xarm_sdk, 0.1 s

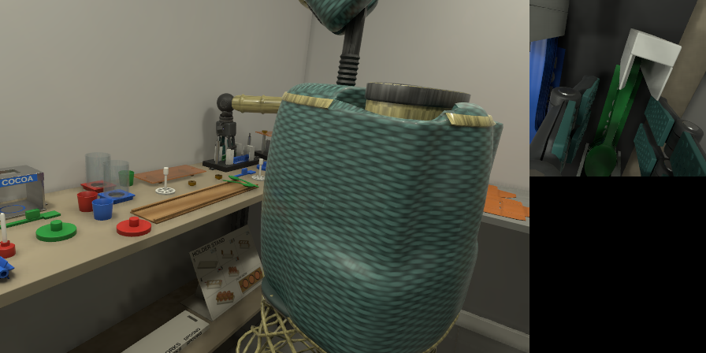R 884 -259 53, 2 -9 -100, 96 30 0, 46. Base. Camera -468 664 404, 73 -63 -26, -63 -77 10
arm.set_servo_cartesian([883.8, -259.0, 52.6, -179.7, 5.2, 107.3])
arm.set_gripper_position(350)
base.move(0.0, 0.0, 0.0)

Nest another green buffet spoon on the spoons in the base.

arm.set_servo_cartesian([883.0, -258.5, 76.5, -179.7, 5.2, 107.3])
